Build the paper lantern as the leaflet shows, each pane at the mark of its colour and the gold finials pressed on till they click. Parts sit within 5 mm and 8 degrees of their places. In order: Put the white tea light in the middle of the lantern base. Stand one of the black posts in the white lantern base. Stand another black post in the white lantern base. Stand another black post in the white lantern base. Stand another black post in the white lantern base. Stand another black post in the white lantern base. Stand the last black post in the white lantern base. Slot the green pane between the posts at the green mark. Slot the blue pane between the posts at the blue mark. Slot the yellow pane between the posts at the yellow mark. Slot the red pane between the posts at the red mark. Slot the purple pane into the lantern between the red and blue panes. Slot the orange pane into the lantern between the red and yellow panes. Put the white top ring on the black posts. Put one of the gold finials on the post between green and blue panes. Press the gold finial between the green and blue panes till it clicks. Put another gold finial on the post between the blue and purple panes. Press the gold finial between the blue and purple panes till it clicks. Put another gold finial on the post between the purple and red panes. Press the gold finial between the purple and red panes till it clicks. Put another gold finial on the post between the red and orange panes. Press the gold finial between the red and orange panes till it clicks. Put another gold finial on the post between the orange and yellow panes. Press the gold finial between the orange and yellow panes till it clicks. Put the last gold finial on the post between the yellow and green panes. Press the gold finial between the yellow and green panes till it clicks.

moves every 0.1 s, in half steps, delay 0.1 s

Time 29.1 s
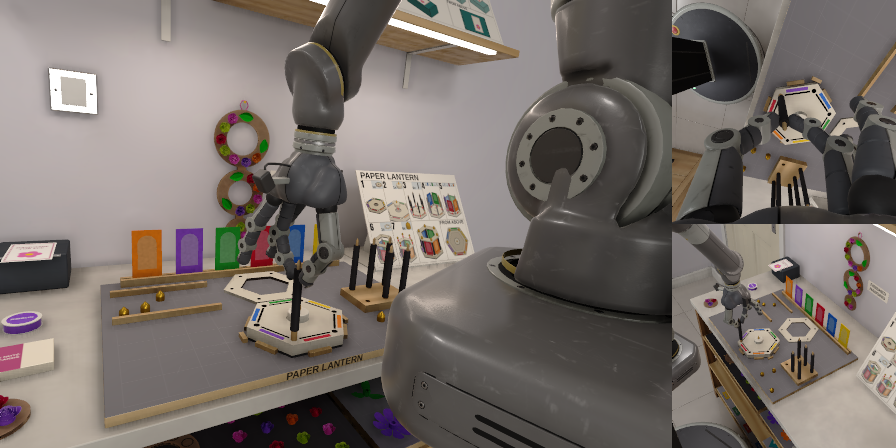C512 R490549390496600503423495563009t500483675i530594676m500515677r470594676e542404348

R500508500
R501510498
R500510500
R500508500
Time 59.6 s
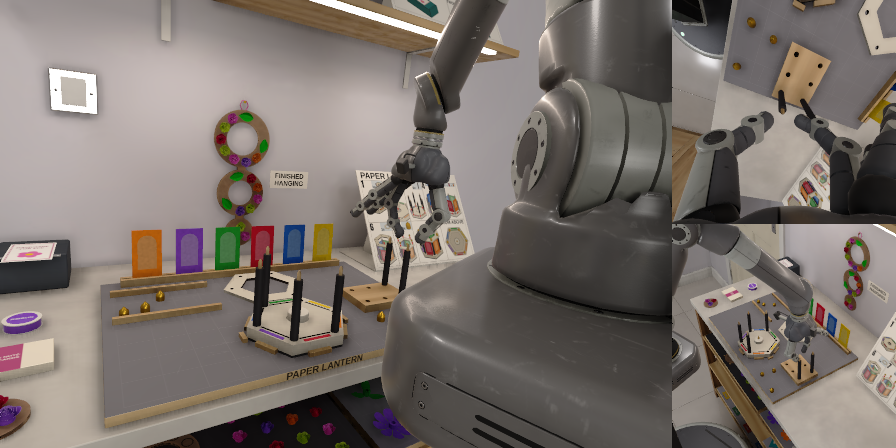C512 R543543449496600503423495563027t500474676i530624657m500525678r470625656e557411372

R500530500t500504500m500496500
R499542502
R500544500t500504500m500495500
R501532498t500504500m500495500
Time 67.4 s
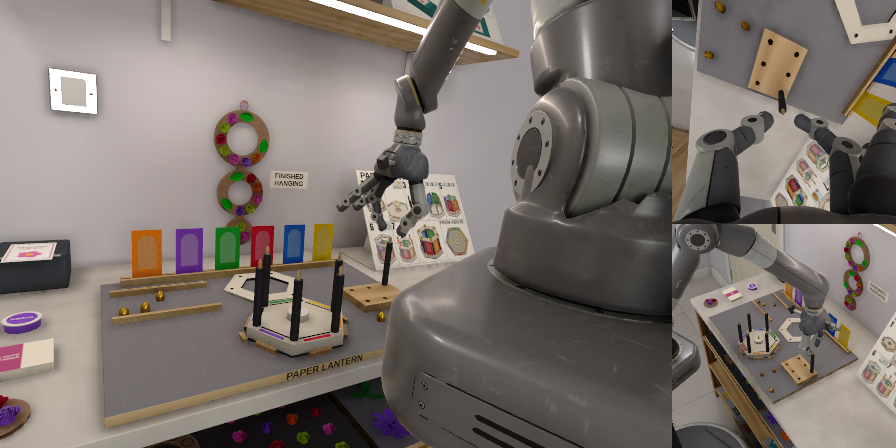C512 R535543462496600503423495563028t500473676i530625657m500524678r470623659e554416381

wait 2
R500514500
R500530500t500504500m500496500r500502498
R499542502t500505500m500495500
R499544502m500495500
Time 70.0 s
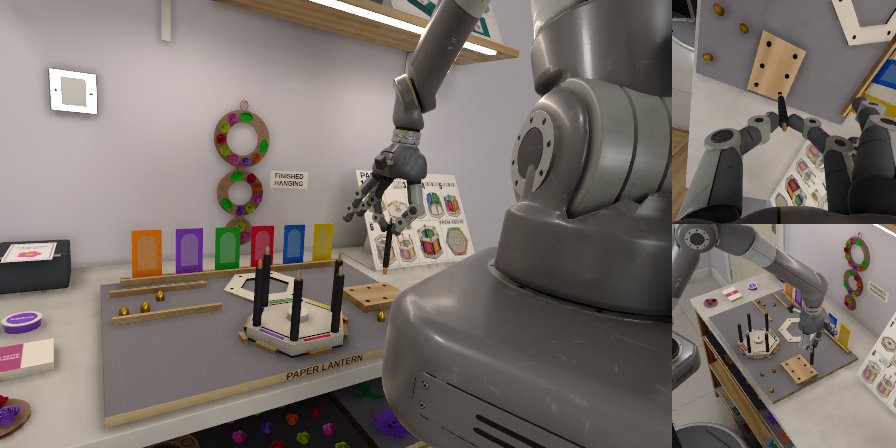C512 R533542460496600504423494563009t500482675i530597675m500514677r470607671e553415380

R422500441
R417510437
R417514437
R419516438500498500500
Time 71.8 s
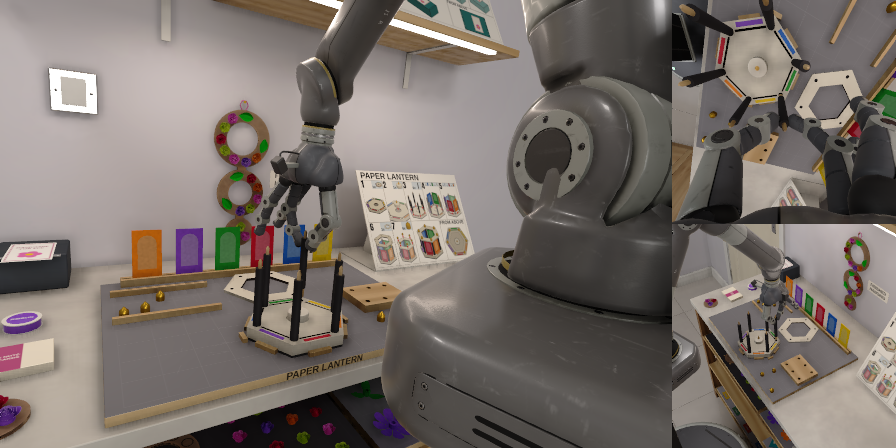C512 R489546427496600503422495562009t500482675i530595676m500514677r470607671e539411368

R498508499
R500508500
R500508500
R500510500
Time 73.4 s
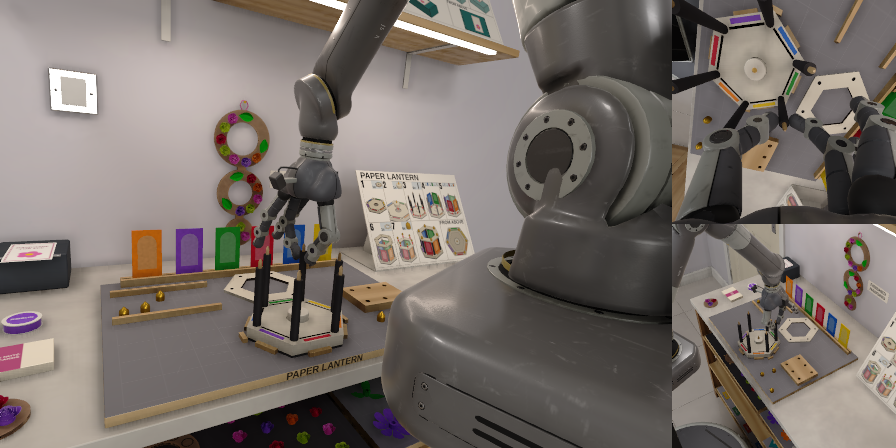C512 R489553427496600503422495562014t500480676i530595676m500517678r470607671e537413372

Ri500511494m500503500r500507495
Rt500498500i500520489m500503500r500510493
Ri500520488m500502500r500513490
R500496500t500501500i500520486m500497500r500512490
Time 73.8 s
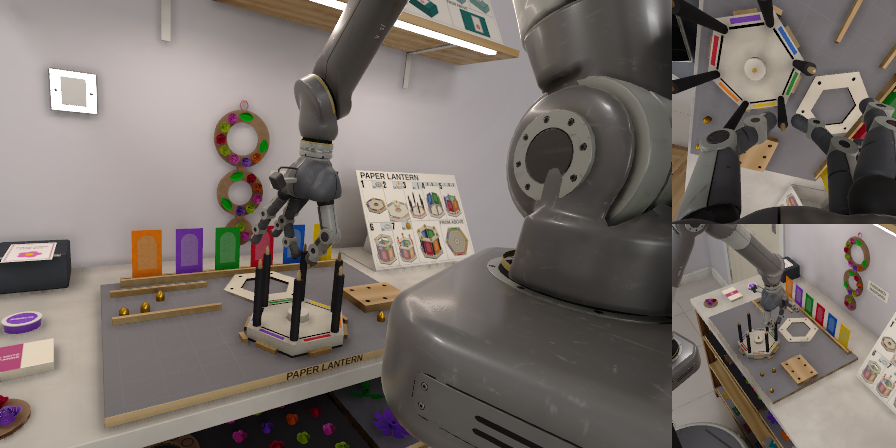C512 R489553427496600503422495562020t500477675i530608669m500520678r470614666e537413372

R500490500t500505499i500509494m500492498r500506495
R500472500t500501500i500508494m500499500r500507494
R499450502t500504499i500500499m500495498r500503497
R490440507500506500500t500499501i500502498m500503501r500504497
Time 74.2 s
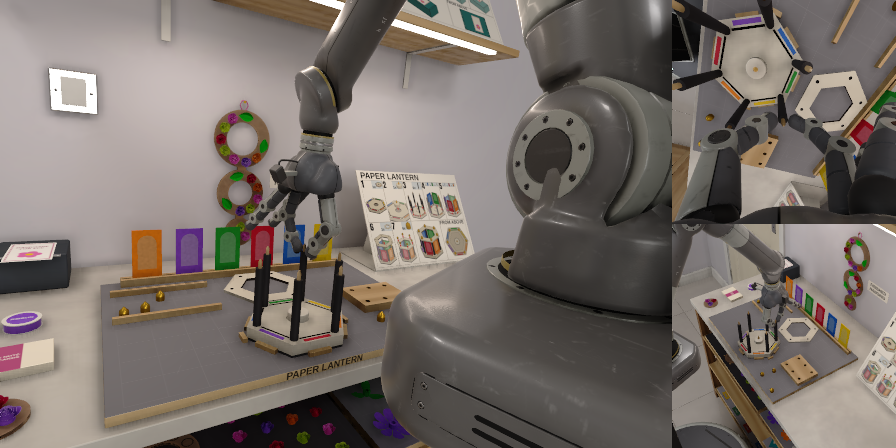C512 R489548427496600504422495562014t500479675i530623659m500516677r470622659e538412370

R476442520500512500500
R460462535498520499500
R447488545498530499500i500501499
R438508554498536499500
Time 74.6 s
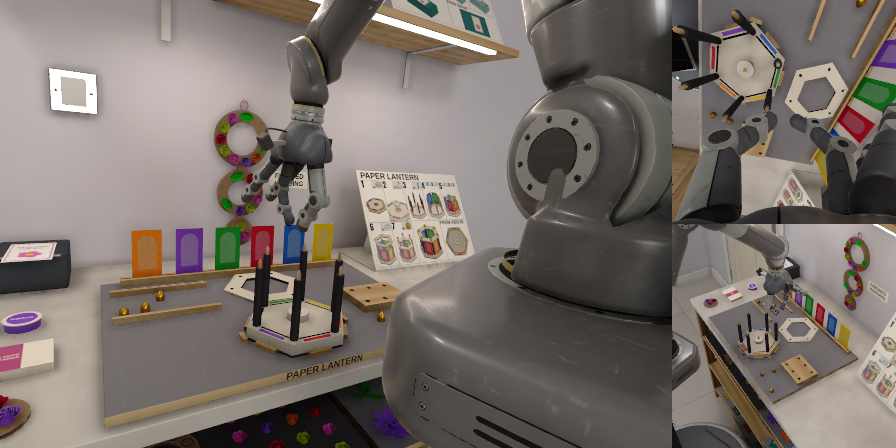C512 R482537433496600504431495572016t500479676i530624657m500518678r470624658e537411367

R430514558500536500500
R428518561500526500500
R427518563502512501500
R427518563
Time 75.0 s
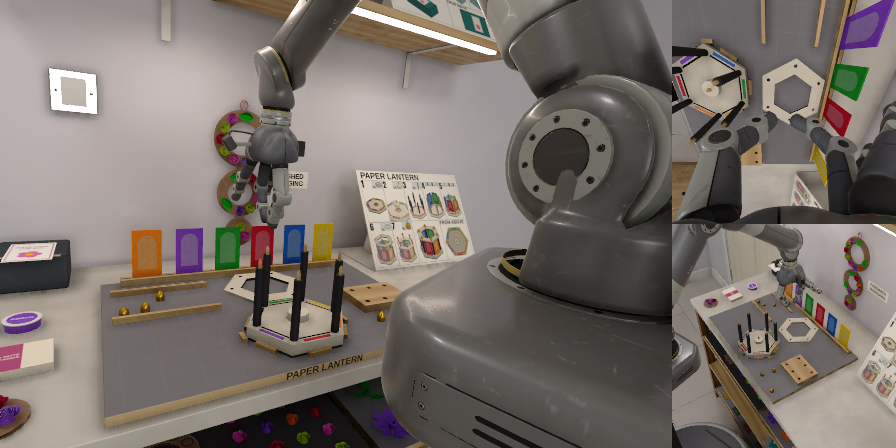C512 R467541446498600503449496586017t500479676i530624657m500519678r470624658e526420379

R426516560
R428516561
R431516561e457568545
R442514549e464562538
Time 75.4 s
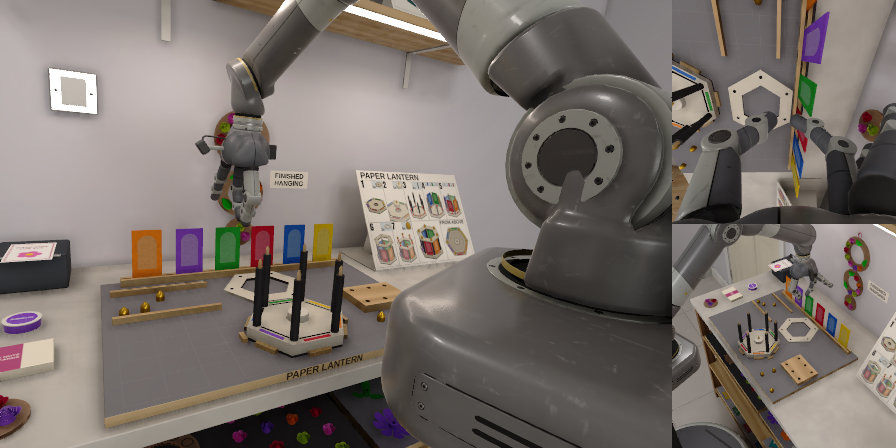C512 R451544460498600504449496586017t500479676i530625657m500519678r470624658e515433390

R461510533
R479504519
hold
hold
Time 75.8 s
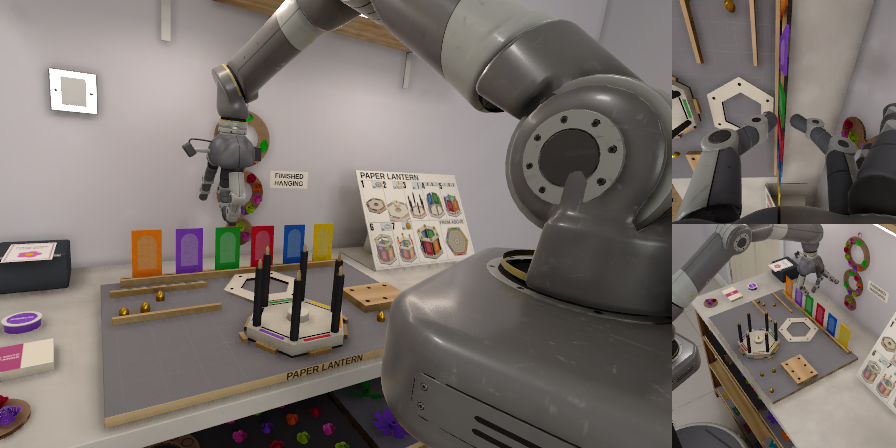C512 R443546466498600504449496586017t500479676i530625657m500519678r470624658e508444396

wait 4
R500500500
hold
hold
R502510501498500499500
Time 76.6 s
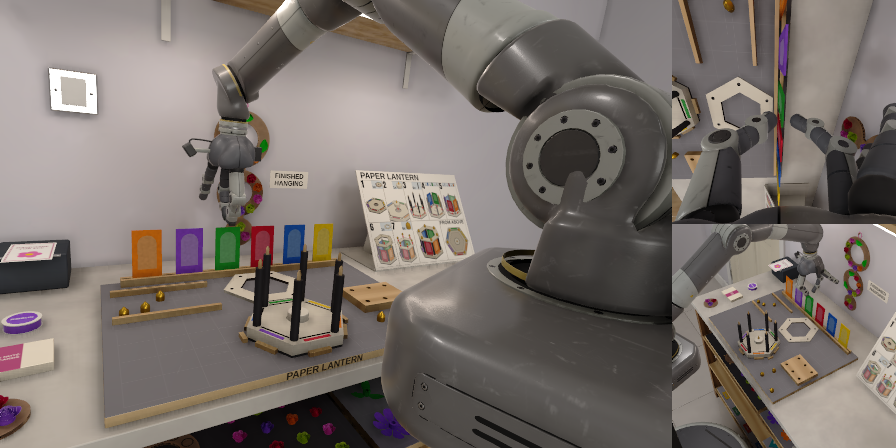C512 R443546466497600504449495586017t500479676i530625657m500519678r470624658e509444396

R504522505498502499500t500505500m500497501
R504532505498502499500m500496500
R502532504498502499500t500505500m500495500
R502524501t500502499m500497499
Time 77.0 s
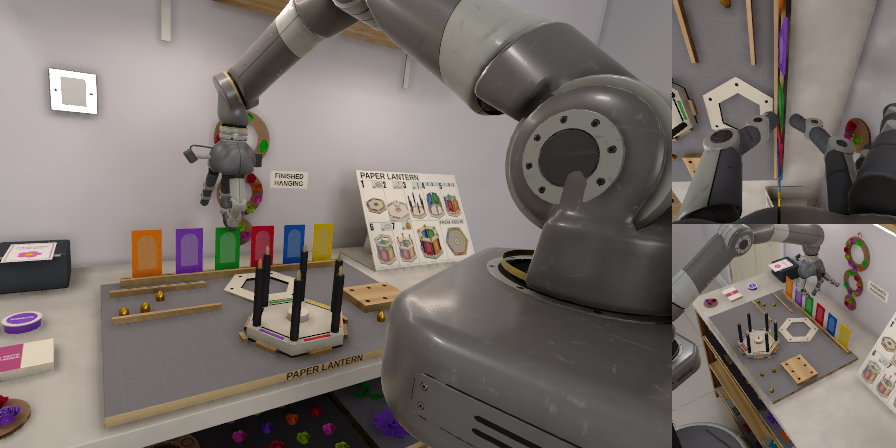C512 R443551467498600503450496586012t500481676i530625657m500517678r470624658e508447397

R500512500t500505498i500497503m500493497r500499501
Rt500502499i500500501m500498499r500501499
Rt500504499i500497503m500494498r500499501
R500502500t500501501i500501499m500501502r500501498
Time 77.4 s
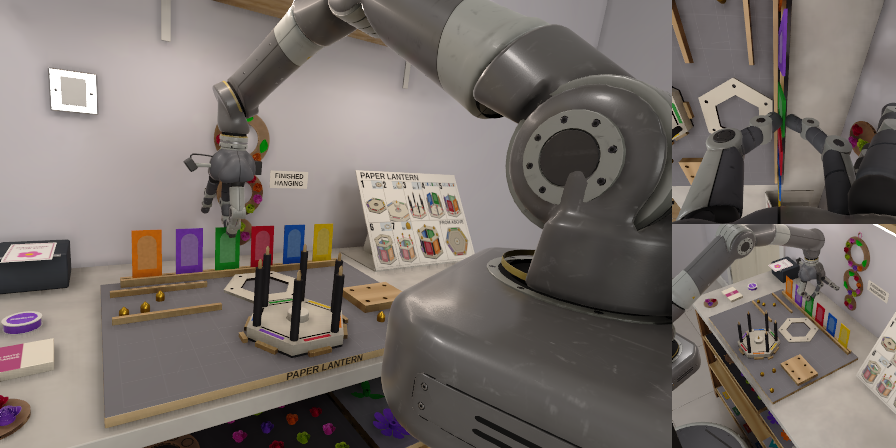C512 R444554467499600503450497587002t500485675i530624658m500511676r470623658e507448398

Rt500503501m500499502
Rt500501500i500501498m500499500r500501498
Rt500504498i500498501m500493496r500499500
Rt500506497i500494505m500488494r500497503
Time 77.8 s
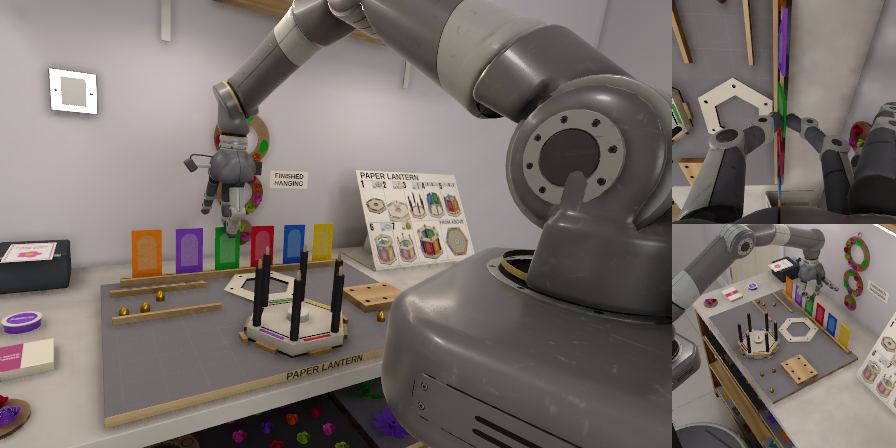C512 R443554467499600503450497587001t500487676i530622659m500511678r470620661e507448398

Rt500506497i500494505m500490495r500495504
Rt500507497i500494504m500489496r500495504
Ri500495503r500494504
Ri500496503
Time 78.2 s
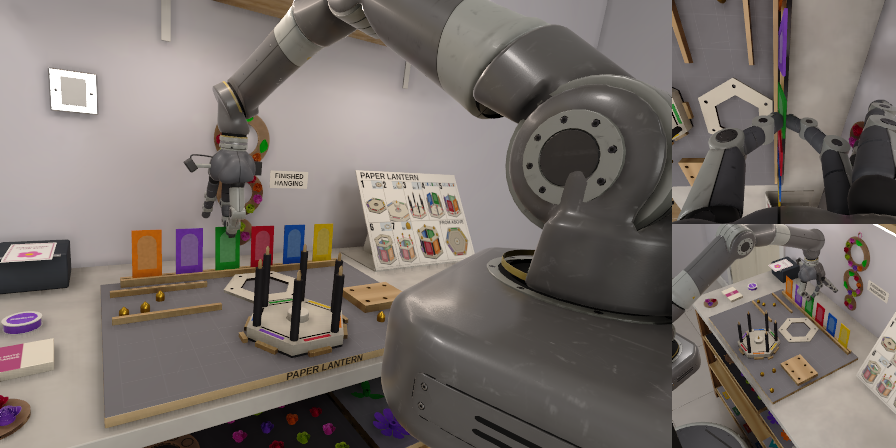C512 R444554467499600503450497587000t500488675i530613667m500510677r470614666e507448398

R500498500t500507497i500493504r500497502
R500490500
R500476500i500497502m500489495r500502498
R501454498i500496502
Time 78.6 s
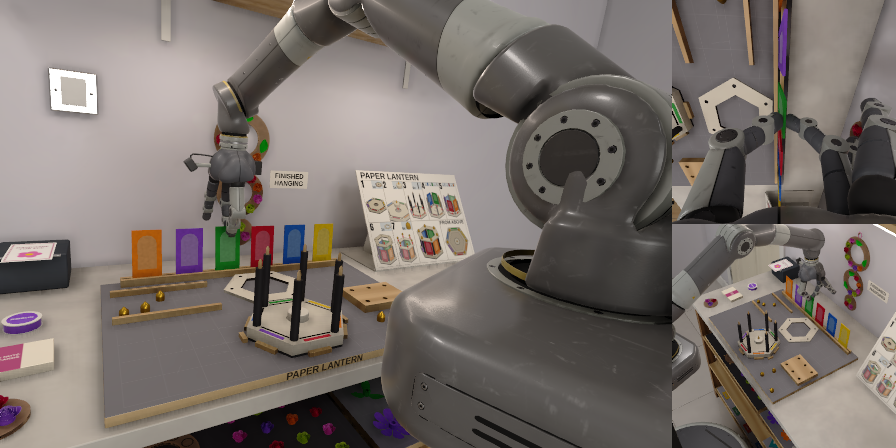C512 R443554467499600503450497587000t500488675i530604672m500509677r470605672e507448398

R505436494
R519446477i500498501
R537468456t500508497i500497501
R554488436502500501500
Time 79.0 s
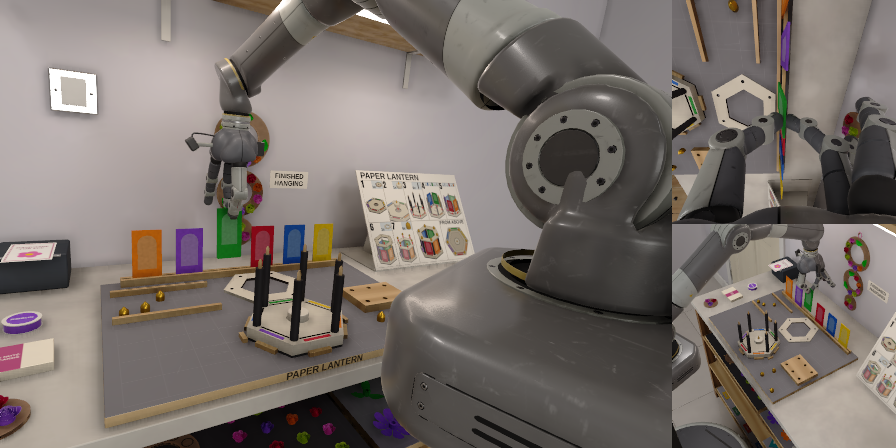C512 R445542465498600503450497587000t500488675i530601674m500509677r470602674e510441394

R565502424503498502500
R572510419i500496501
R572514419502498501500
R572516419
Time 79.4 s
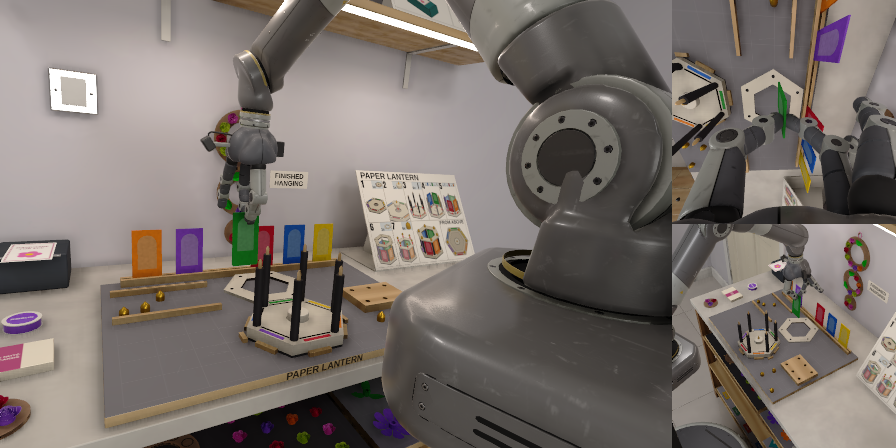C512 R459542449497600505449494586000t500488675i530597675m500509677r470602674e521425383

R570514417502500501500
R563514424
R556512434501498498500
R539510454
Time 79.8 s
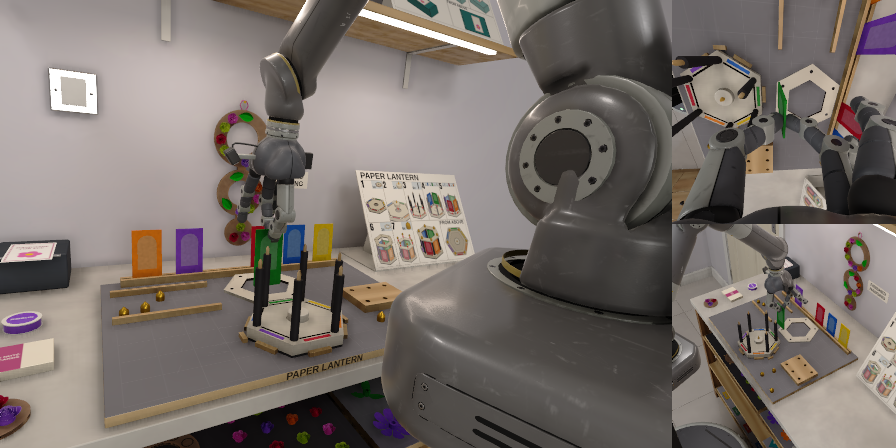C512 R474545432495600508449491586000t500488675i530595676m500509677r470602674e530414370

R524506470498500499500
R514506481
R509504484
R504502491
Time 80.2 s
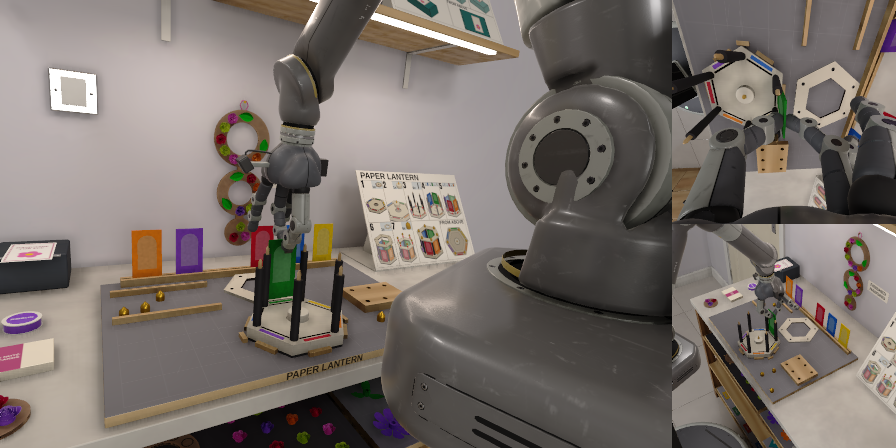C512 R481547424495600508448491585000t500488675i530595676m500509677r470602674e533411365

hold
hold
hold
hold
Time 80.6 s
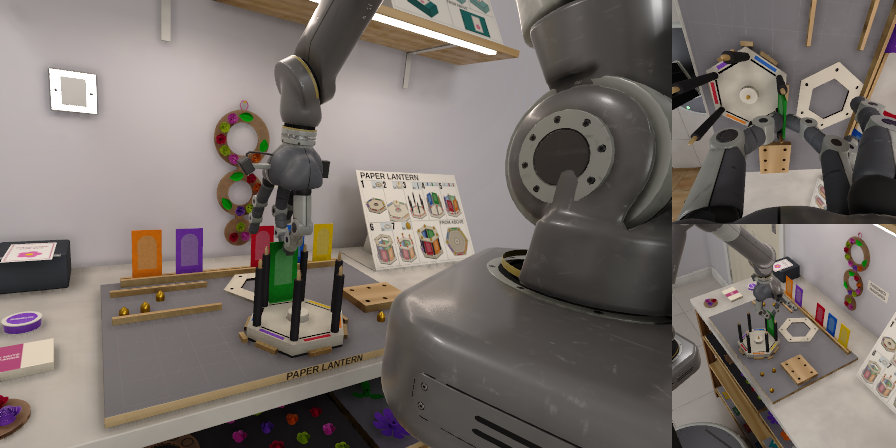C512 R482547423496600508448491585000t500488675i530595676m500509677r470602674e533410365

hold
hold
R501500498502502501500
R504504498503504502500
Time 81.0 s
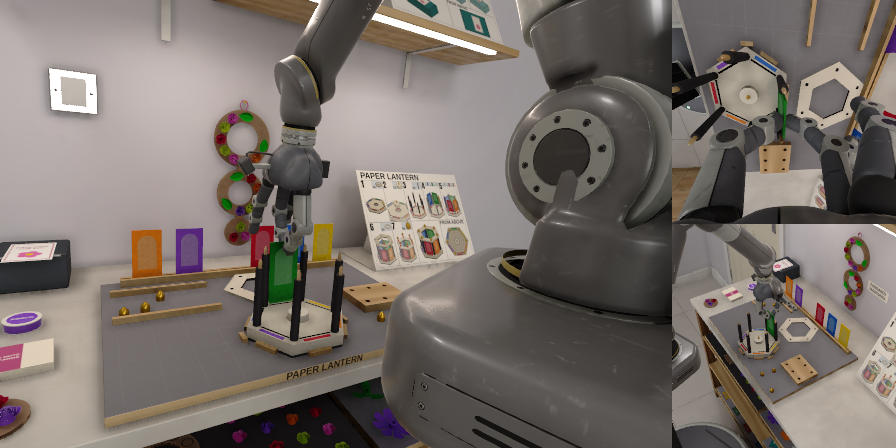C512 R482547423496600508448491585000t500488675i530595676m500509677r470602674e533411365

R505506496502502504500
R501508498
R500510500
R500512500
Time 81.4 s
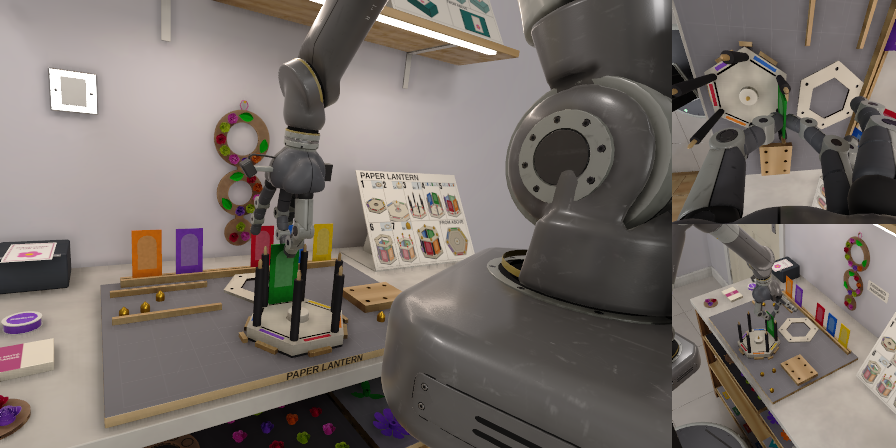C512 R482549422494599509450489586000t500488675i530595676m500509677r470602674e534410364

R500512500
R500498500
hold
R498500499
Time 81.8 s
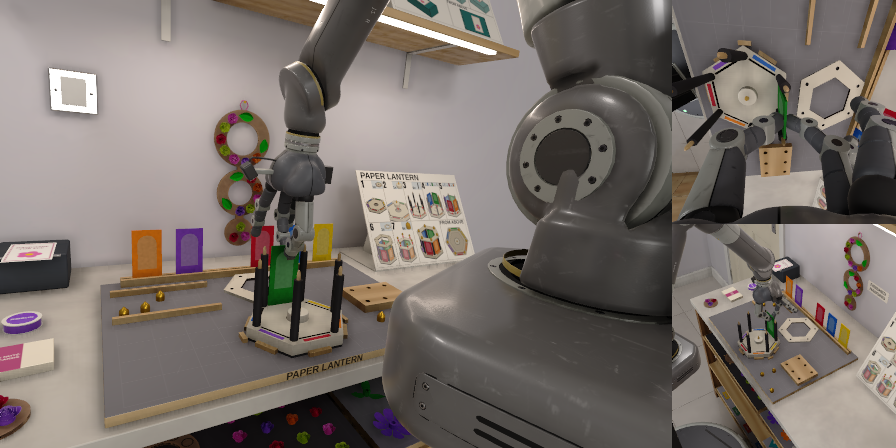C512 R482549422494599509450489586000t500489675i530595676m500510677r470602674e534410365

hold
hold
hold
R501494498
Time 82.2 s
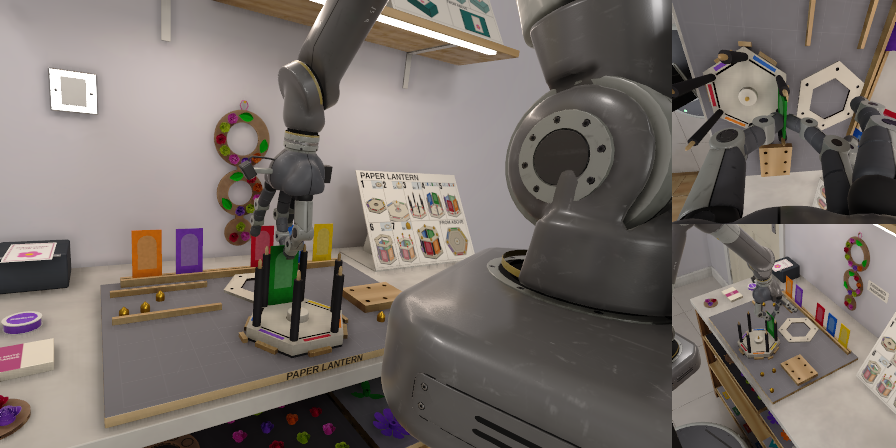C512 R482549422494599509450489586000t500489675i530595676m500510677r470602674e534410365

R501488498
hold
hold
hold
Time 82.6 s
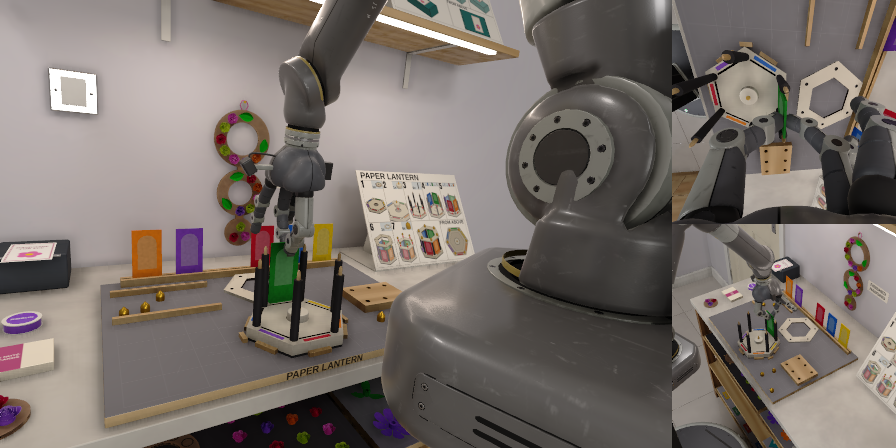C512 R482548422494599509450489586000t500489675i530595676m500510677r470602674e534410364

hold
R500498500
hold
hold
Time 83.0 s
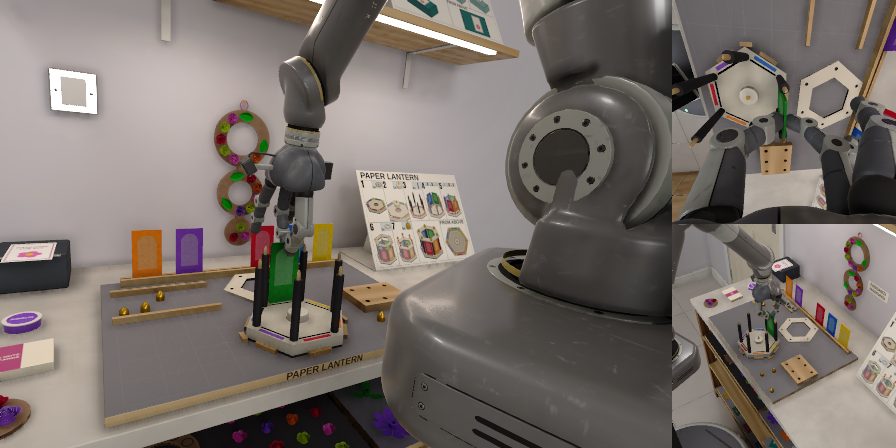C512 R482548422494599509450489586000t500489675i530595676m500510677r470602674e534410364

hold
R500502500
R502504501
R502506501
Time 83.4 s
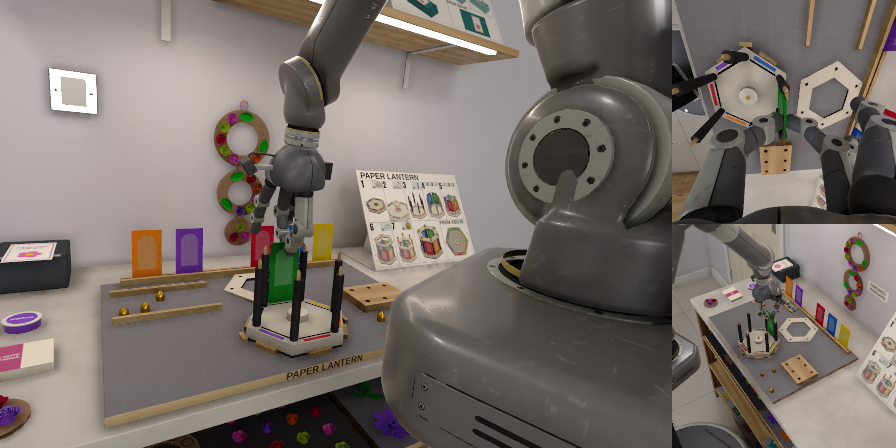C512 R482548422494599509450489586000t500489675i530595676m500510677r470602674e534410364

R502508501
R502510501
R500510500
R500510500
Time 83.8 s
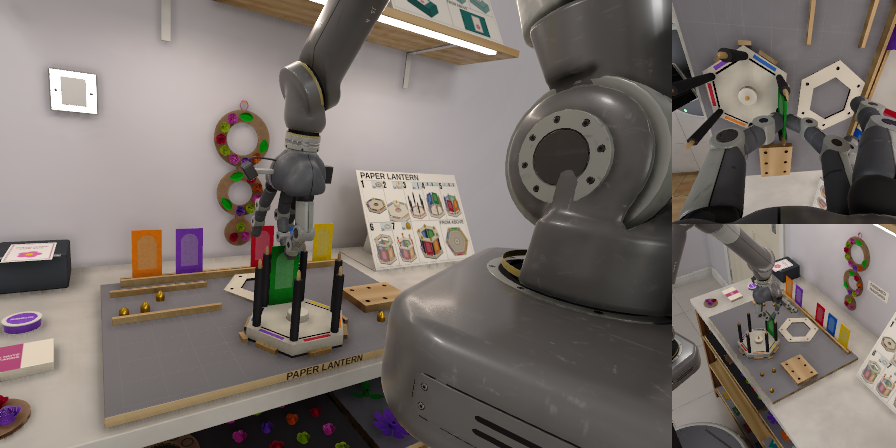C512 R482550422494599509450489586000t500489675i530595676m500510677r470602674e534410365

R500512500
R500512500
R500510500
R500508500t500504498m500494498r500503498
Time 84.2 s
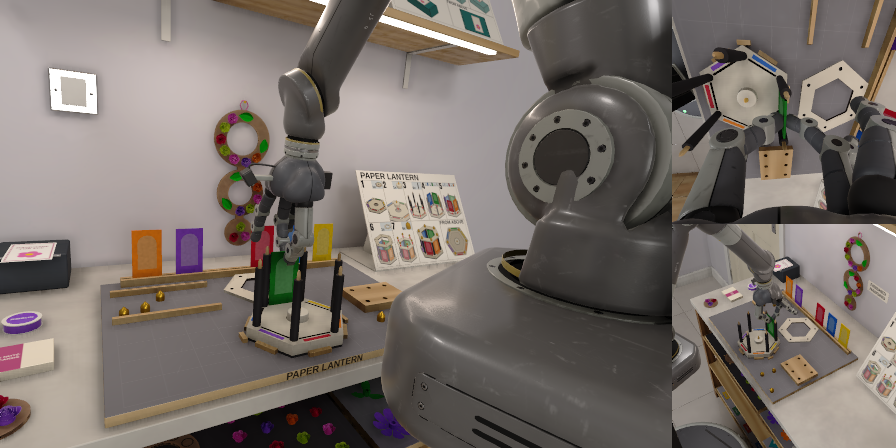C512 R482552422494599509450489586000t500489675i530595676m500510677r470602674e533411366

Rt500500499m500499500r500501500
R500502500t500498500m500501500
Rt500497500m500503500
Rt500497500m500504500
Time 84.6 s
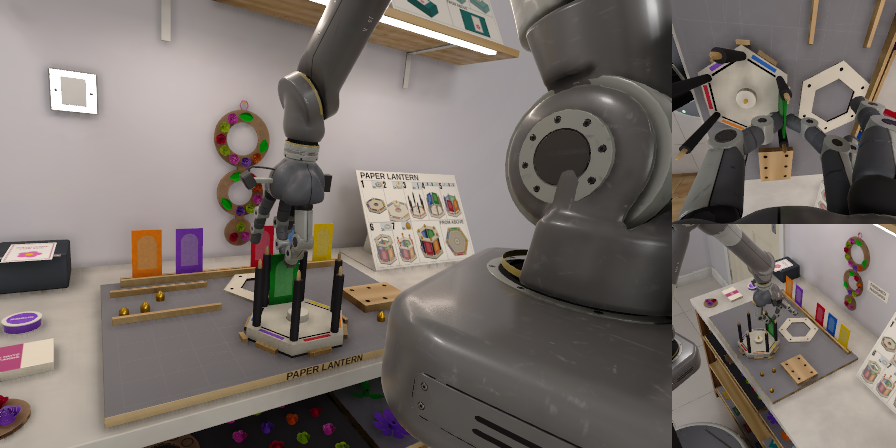C512 R482553422494599509450489586001t500487675i530595676m500511677r470602674e532412367

Rt500495500i500508496m500505500r500507496
Rt500495501i500516492m500505501r500513491
Rt500496501i500522487r500511492
R500494500t500496501i500519488m500503501r500510492
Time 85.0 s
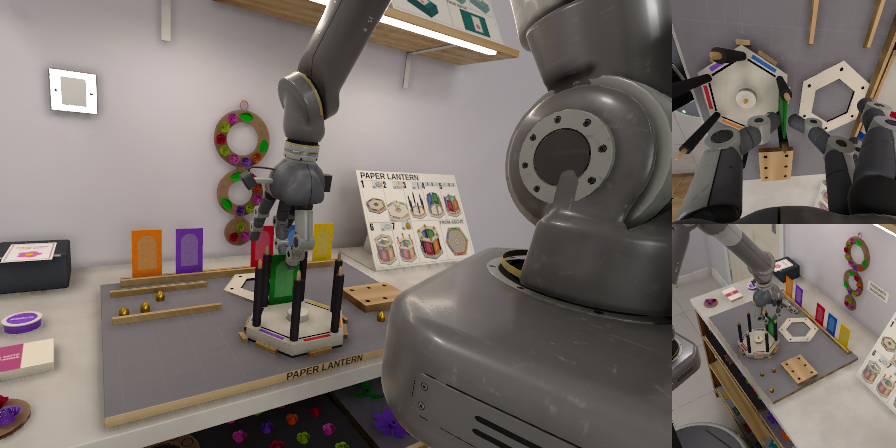C512 R482553422494599509450489586011t500482675i530606670m500516678r470610669e532412367

R500482500i500513490m500502500r500512491
R499460502i500508494r500510492
R499436504i500503497r500507494
R494432515i500505496
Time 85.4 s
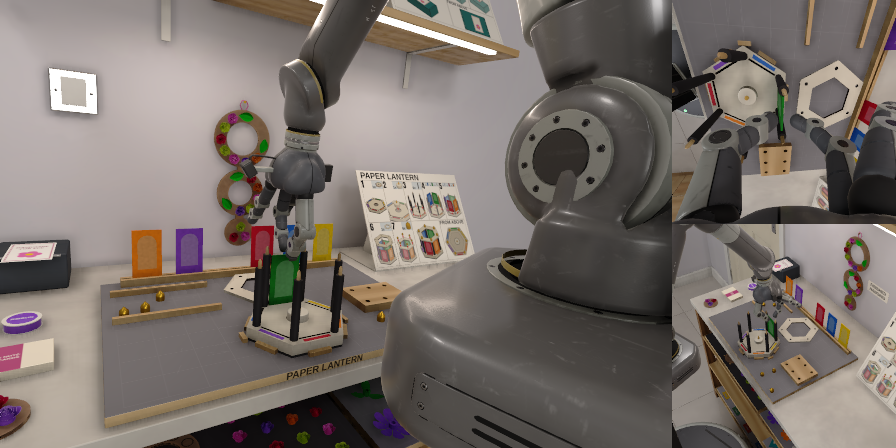C512 R482547423494599509450489586016t500479676i530620661m500519678r470622659e534410364

R487448535
R482474556498500499500
R481496577497500498500
R484510593
